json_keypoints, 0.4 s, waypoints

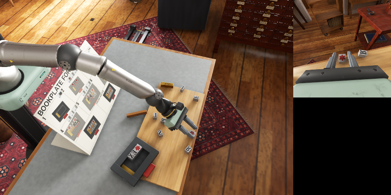R 917 59 53, 81 -15 -57, -18 -98 0, 35. Base. Camera 903 -435 927, -21 56 -80, 95 32 -3
{"arm": {"points": [820.2, 76.5, 121.7, 921.8, 85.6, 52.9, 911.9, 31.5, 53.0]}, "base": [0.0, 0.0, 0.000]}

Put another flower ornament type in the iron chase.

{"arm": {"points": [820.4, 76.8, 113.3, 922.1, 86.0, 44.5, 912.2, 31.9, 44.6]}, "base": [0.1, 0.7, 0.000]}
